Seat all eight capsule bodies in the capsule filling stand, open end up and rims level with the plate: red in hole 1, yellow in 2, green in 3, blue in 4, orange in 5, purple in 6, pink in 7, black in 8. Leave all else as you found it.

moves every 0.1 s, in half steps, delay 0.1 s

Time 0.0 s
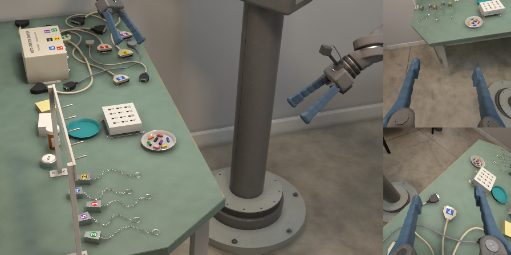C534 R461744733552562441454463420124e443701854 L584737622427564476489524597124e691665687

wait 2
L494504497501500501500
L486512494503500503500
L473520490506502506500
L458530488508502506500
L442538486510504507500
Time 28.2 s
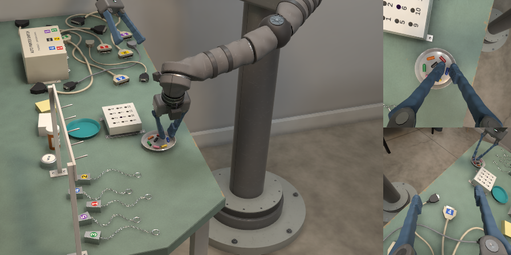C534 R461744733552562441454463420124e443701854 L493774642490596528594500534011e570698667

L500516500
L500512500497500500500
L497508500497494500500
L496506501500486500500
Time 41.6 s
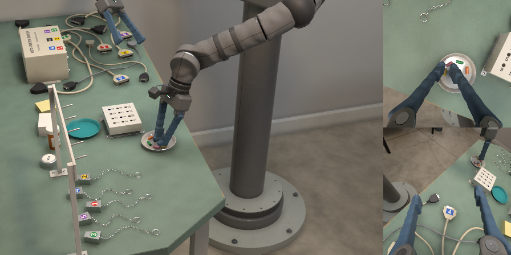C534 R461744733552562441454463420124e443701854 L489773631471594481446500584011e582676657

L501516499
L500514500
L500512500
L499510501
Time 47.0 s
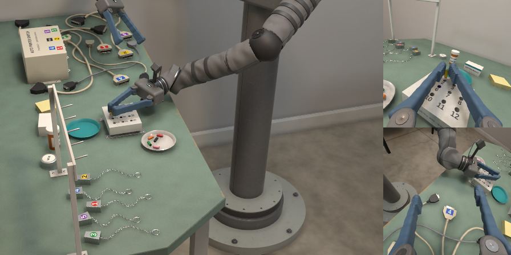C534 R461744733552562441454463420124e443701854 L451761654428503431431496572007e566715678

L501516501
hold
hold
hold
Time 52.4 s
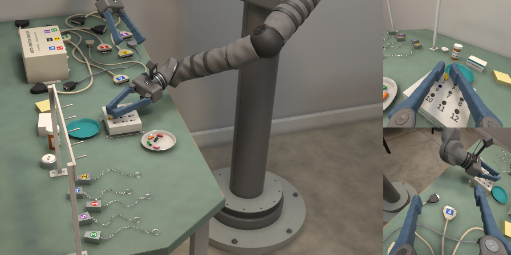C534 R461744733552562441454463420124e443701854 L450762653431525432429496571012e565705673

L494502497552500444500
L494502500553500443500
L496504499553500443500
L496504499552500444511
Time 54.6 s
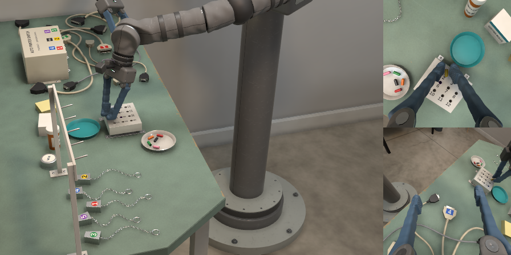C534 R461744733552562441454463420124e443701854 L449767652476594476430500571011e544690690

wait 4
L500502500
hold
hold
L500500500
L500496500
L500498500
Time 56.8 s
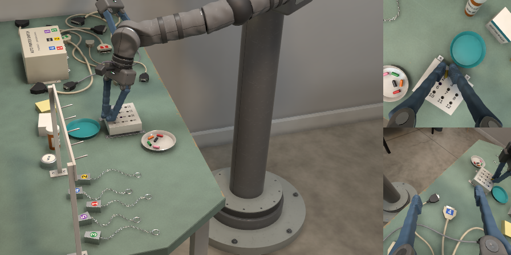C534 R461744733552562441454463420124e443701854 L449767652476594476430500571007e544691690

L500458497477500525500e565462409
L501460499468500536500
L506470503461500543500
L507478507458500549500
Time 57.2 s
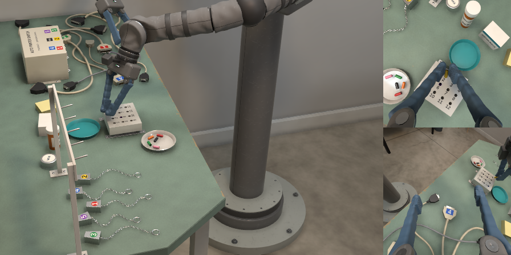C534 R461744733552562441454462420124e443701854 L449761651459581458429501571007e554685676

L507484510457502550500
L505488511457502550500
L504490510455502551500
L503492511455500551500
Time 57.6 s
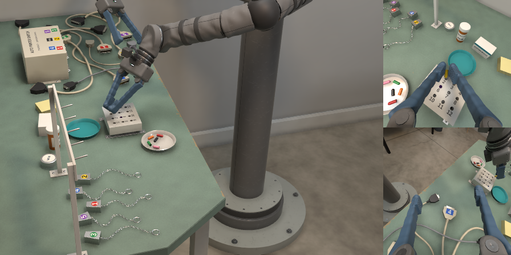C534 R461744733552562441454463420124e443701854 L450759653441556442430500571007e562687670

L503494509454500553500
L503496509454500553500
L504498507454500553500
L505502509457500550500
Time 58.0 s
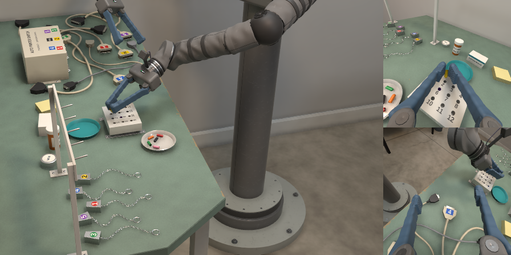C534 R461744733552562441454463420124e443701854 L451758653431528433430498571007e565701672

L504510507464500540500
L503516506473500529500
L503514503
L501510501491500508500
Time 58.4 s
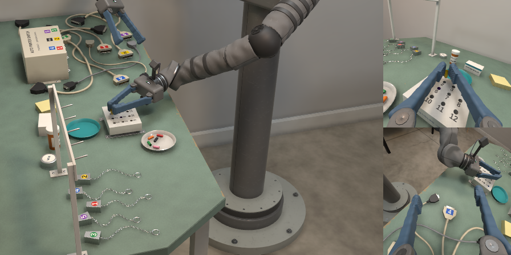C534 R461744733552562441454463420124e443701854 L451760654428504431431497572007e564712677

hold
hold
L500500500
hold
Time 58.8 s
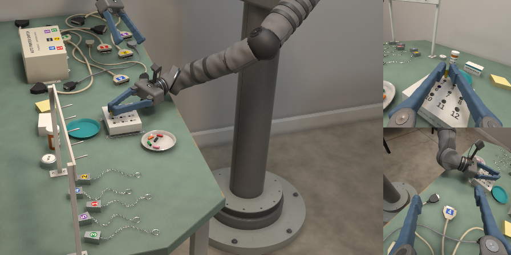C534 R461744733552562441454463420124e443701854 L451761655428502430430497572007e564713678

L500500500
L500506500
L501510501
L501516501
L501516501e494502506
L500514500
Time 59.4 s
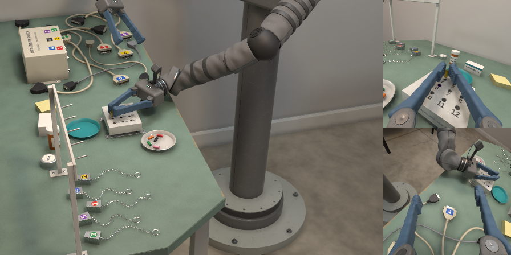C534 R461744733552562441454463420124e443701854 L451763655428502430430497572007e564715679

hold
L500506500
L501504501
hold
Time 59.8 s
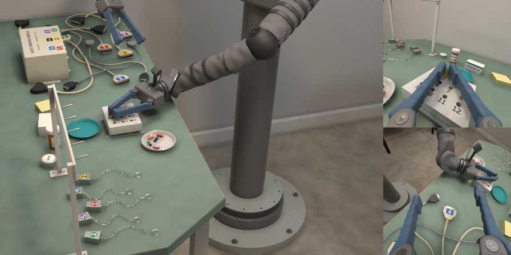C534 R461744733552562441454463420124e443701854 L451764655428502430430497572007e563714680

L501502501
hold
hold
hold
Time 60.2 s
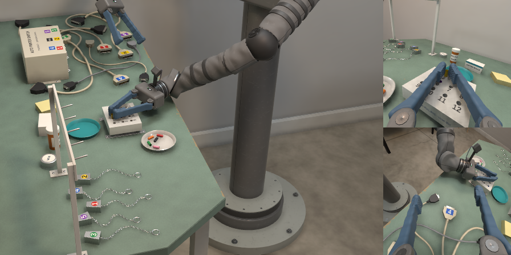C534 R461744733552562441454463420124e443701854 L451764655428502430430497572007e563715680

L500500500500500500505
hold
hold
hold
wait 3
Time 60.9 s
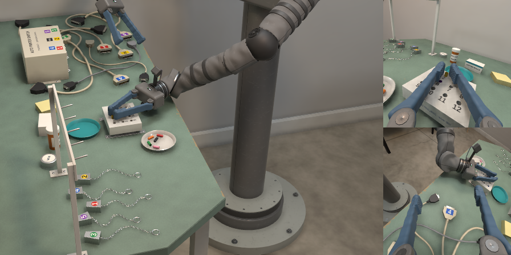C534 R461744733552562441454463420124e443701854 L451764655428502430430497572012e563715680

hold
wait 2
L503492497509498495500
L509484495519496488500
L527482488532490478500
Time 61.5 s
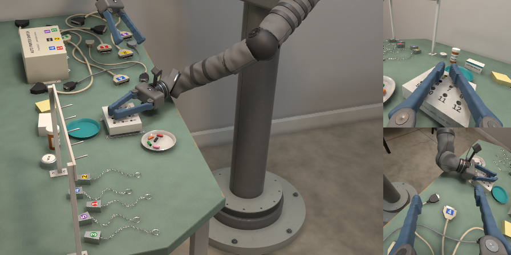C534 R461744733552562441454463420124e443701854 L452763654429505430430496571012e564713678

L550486483543486470500
L575492477546484467500e556438432
L597496474547482466500e566440431
L609500472546480467500e572444436
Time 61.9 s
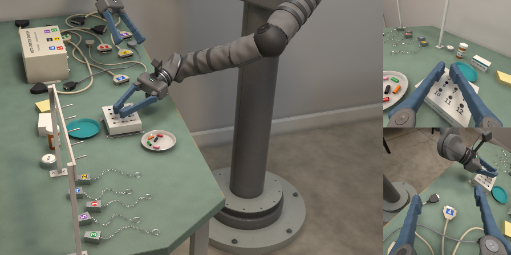C534 R461744733552562441454463420124e443701854 L460762652436529429424493565012e572704668

L617502471543478467500e572450445
L618508470540476467500e566454453
L615514470540474464500
L601524472540472464500
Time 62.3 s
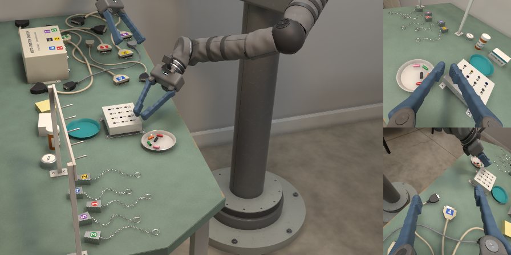C534 R461744733552562441454462420124e443701854 L477762648451555432416492554012e582697660

L584534478539472463500
L555546488530476471500
L531550492520484481500
L514540497
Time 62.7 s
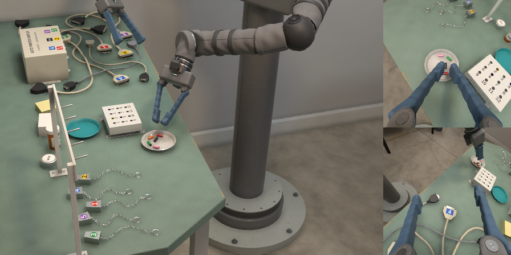C534 R461744733552562441454463420124e443701854 L490767644471574439409498542012e584695659

hold
hold
L500504500
hold
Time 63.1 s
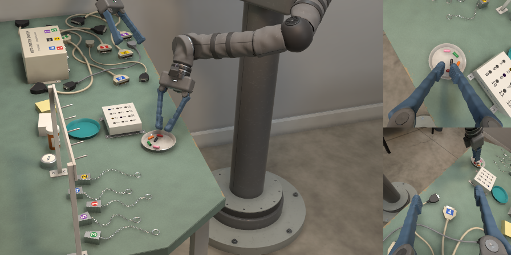C534 R461744733552562441454463420124e443701854 L491771644474576441408500539012e584696659

hold
L500506500
L500512500
L499516499
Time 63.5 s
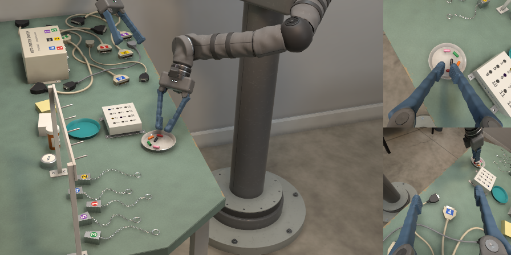C534 R461744733552562441454463420124e443701854 L491772644474577441408500539012e584696659

L500518500
L500512503
L503508506
L503502509
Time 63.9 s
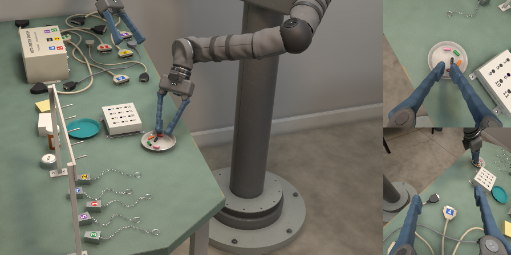C534 R461744733552562441454463420124e443701854 L491774644474576441408500539012e583698660

L505502511
L508500517
L509502521
L511502526
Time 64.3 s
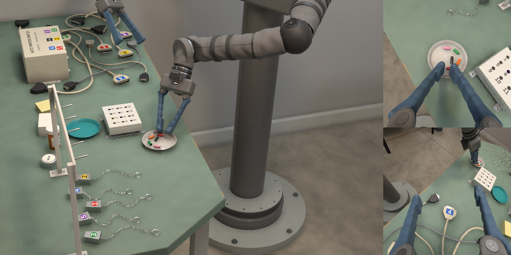C534 R461744733552562441454463420124e443701854 L492774647474576441408499539012e584698660

L512502527
L514502531
L515500533
L515500533
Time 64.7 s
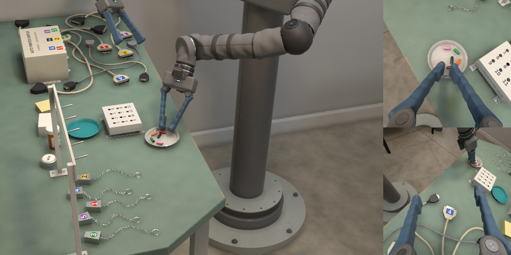C534 R461744733552562441454463420124e443701854 L494774651474576441408500540012e584699660

L514500531
L512500527
L511500526
L509500521
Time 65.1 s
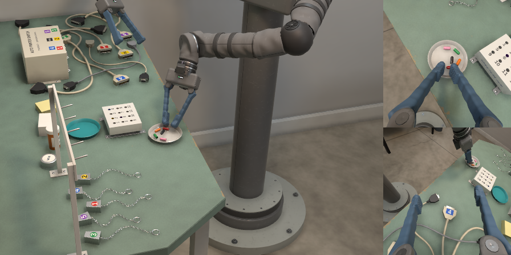C534 R461744733552562441454463420124e443701854 L496774656474576441408500540012e584699660

L507500519
L505500514
L504498510
L500494503
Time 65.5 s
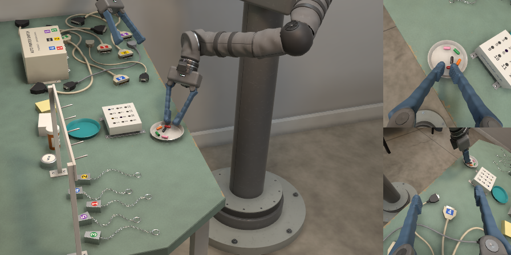C534 R461744733552562441454463420124e443701854 L497774659474576441408500539012e584700660

L499488496
L496478490
L495474489
L496474490
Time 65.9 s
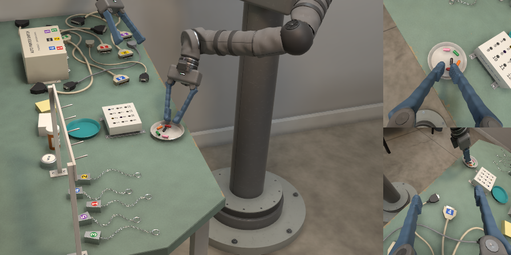C534 R461744733552562441454463420124e443701854 L496772658474576441408500539012e584698660

L496478493
L499486496
hold
hold
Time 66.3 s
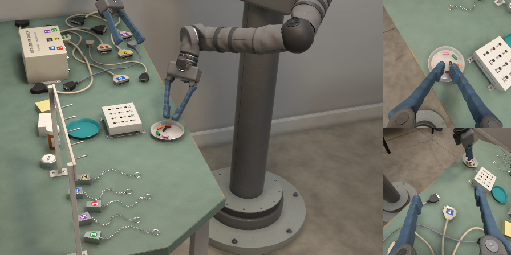C534 R461744733552562441454463420124e443701854 L496769657474577441408500539012e585697659

hold
hold
L500492497510486504500
L501484496521470510500
L503482489535444516500e493484498
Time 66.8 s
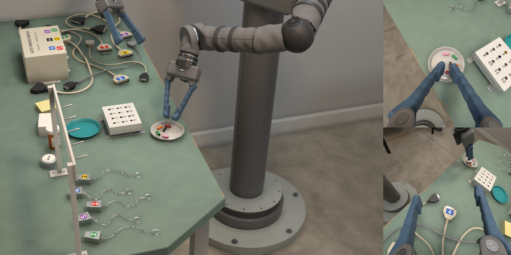C534 R461744733552562441454463420124e443701854 L496768656476578443406497534012e585696659

L503486483548422521488e487482501
L500492475552404522500
L499498470552394519500
L498502466548388515500
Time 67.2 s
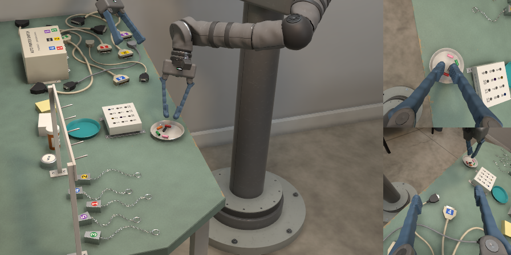C534 R461744733552562441454463420124e443701854 L496766653490589456402483486005e582694659

L495502463542384509500
L494504465537382504500
L494508467531382498511
L496514476526384492500
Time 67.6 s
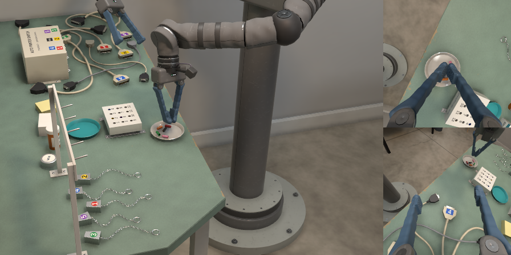C534 R461744733552562441454463420124e443701854 L496767647509597477431489428000e572692664

L497520483519390488500
L499528490513416488500
L500534497507444490500
L501528499
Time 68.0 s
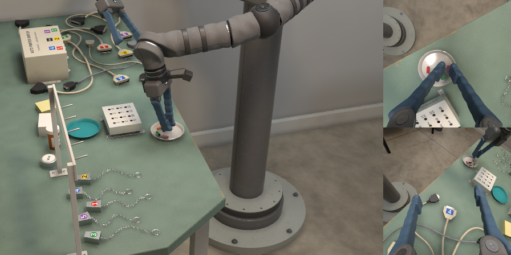C534 R461744733552562441454463420124e443701854 L495771645523597494474500403011e559693674

L501518499499488499500
hold
hold
hold
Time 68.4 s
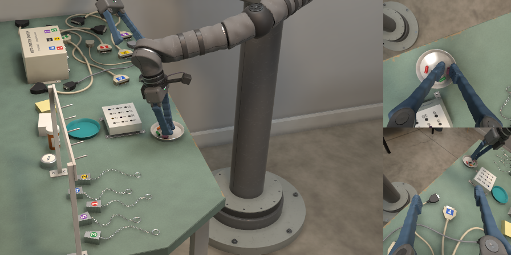C534 R461744733552562441454463420124e443701854 L495773645524597495480500402011e557694675

hold
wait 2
L500504500500492500500
L500510500500486500500
L499514501
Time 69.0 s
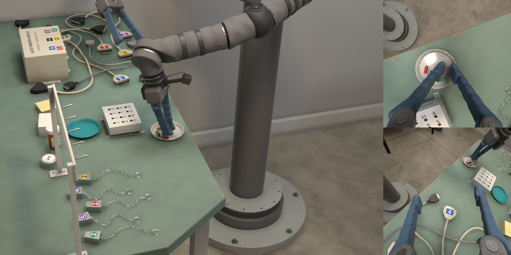C534 R461744733552562441454463420124e443701854 L495774645524597496482500402011e557694676

L499516501
L499514501500496500500
L500512500
L501508501500502500500
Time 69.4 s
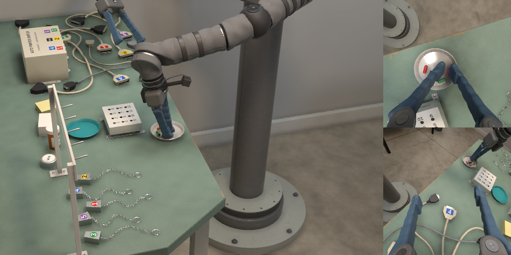C534 R461744733552562441454463420124e443701854 L495776645524597497486500401011e556695678

L501506504500508500500
L503506509501512501500
L503506511501514501500
L504506513503516506500
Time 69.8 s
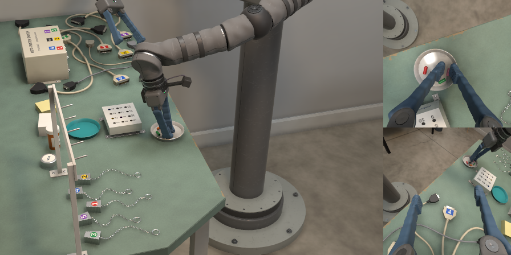C534 R461744733552562441454463420124e443701854 L495776646523597495481500402011e557695676

L504508513503516509500
L507504504504512513500
L506502503505506517500
L506500500
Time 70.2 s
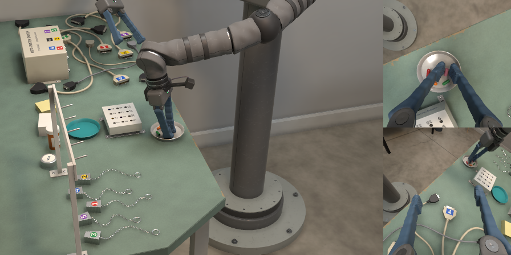C534 R461744733552562441454463420124e443701854 L496777647516599496474500403011e564696671

L503500497
hold
hold
hold
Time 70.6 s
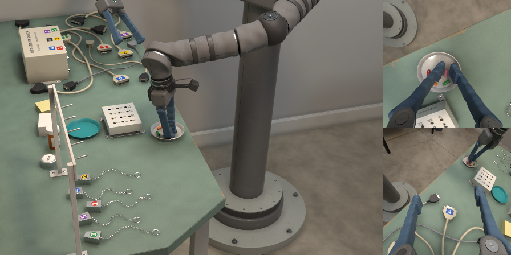C534 R461744733552562441454463420124e443701854 L496777647514599496474500403011e567697668

hold
hold
L500502500
hold
hold
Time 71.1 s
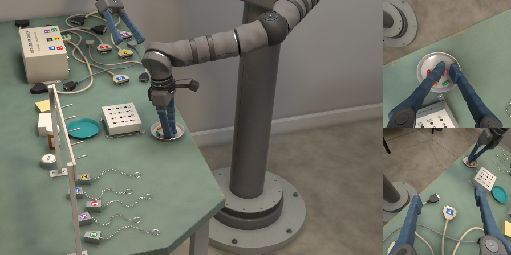C534 R461744733552562441454463420124e443701854 L496777647514599496474500403011e567697669

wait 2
L501500501
L500500503500500500497
L501500501500500500497
hold
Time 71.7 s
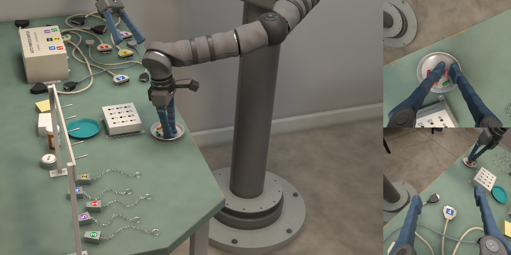C534 R461744733552562441454463420124e443701854 L496777647514599496474500403011e567697668

L500500500
hold
hold
hold
hold
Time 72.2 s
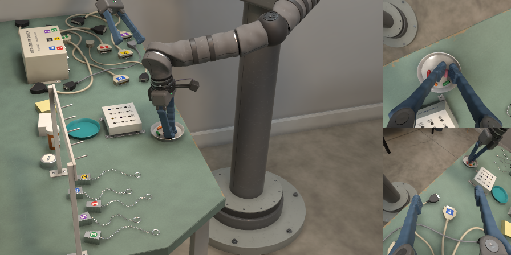C534 R461744733552562441454463420124e443701854 L496777647514599496474500403007e567697668

L500478500499502501500e509480489
L500456500497508506500
L496436499488530514500
L490434498478552524500
L480442500468572531500
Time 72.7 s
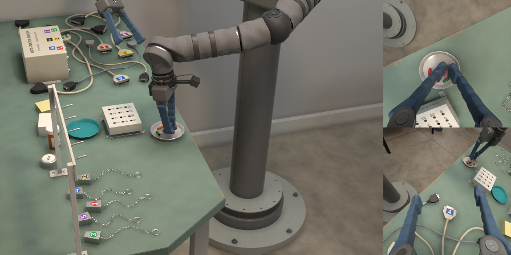C534 R461744733552562441454463420124e443701854 L496771647509599492467496406007e573692664

L469450502460582533500
L456460509453586529500
L446468516447584526500
L433474523440582521500
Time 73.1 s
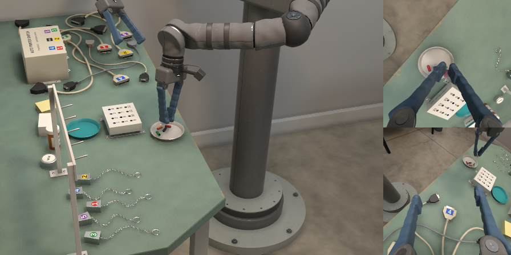C534 R461744733552562441454462420124e443701854 L491763647486595472434470431007e584693658

L426480527437578519500
L422486531430574514500
L419488534428570511500
L420490535421564507500
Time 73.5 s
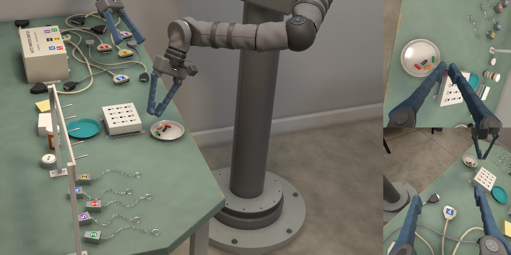C534 R461744733552562441454463420124e443701854 L480760651462579453418447478007e584696659

L420490535418560504500
L420492538412554501500
L423492538410550498500e438520540
L430494537405542497500e434524547
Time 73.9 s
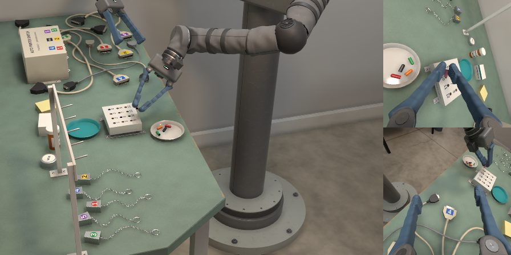C534 R461744733552562441454463420124e443701854 L468759656443555438419448529007e577700664

L440494533402536497500e433526551
L450498529403528494500
L461500526405522494500
L473506521422514494500
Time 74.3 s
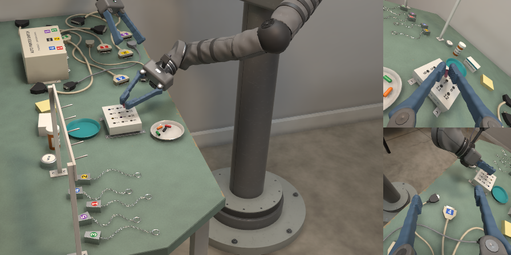C534 R461744733552562441454463420124e443701854 L458759661432522431427476564006e566705672

L484512515443510496500
L494512508468504498500
hold
hold
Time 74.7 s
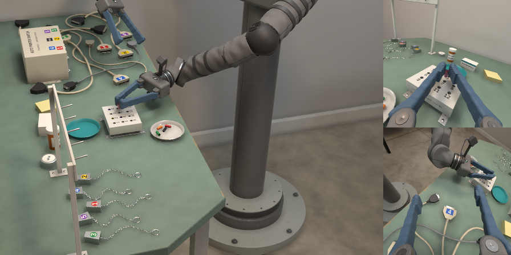C534 R461744733552562441454463420124e443701854 L456760663428503430430499572006e563710677

hold
hold
L500506500
L500510500
L501516501
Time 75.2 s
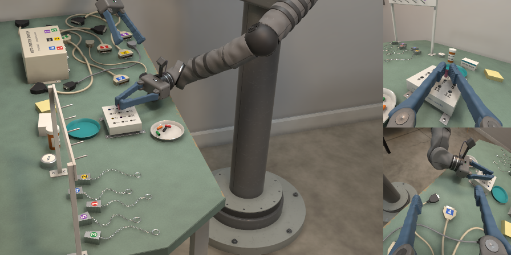C534 R461744733552562441454463420124e443701854 L456761663428502430430500572006e562710678

L501516501
L501514501
L500512500
hold
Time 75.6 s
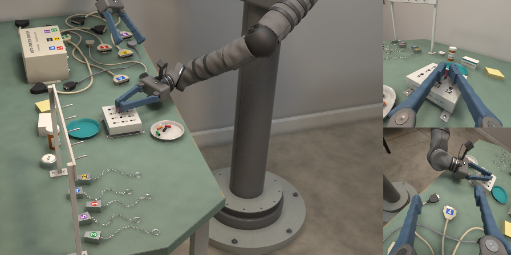C534 R461744733552562441454463420124e443701854 L456763663428502430430500572006e562712679

L500508500
hold
hold
hold
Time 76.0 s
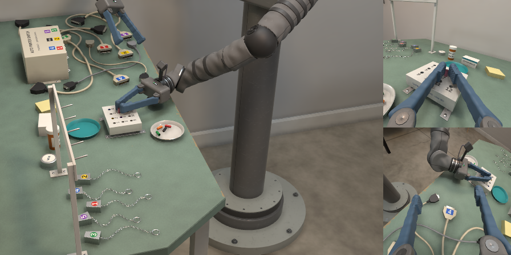C534 R461744733552562441454463420124e443701854 L456764663428502430430500572006e562712679

hold
hold
L500500500500500500506
hold
hold
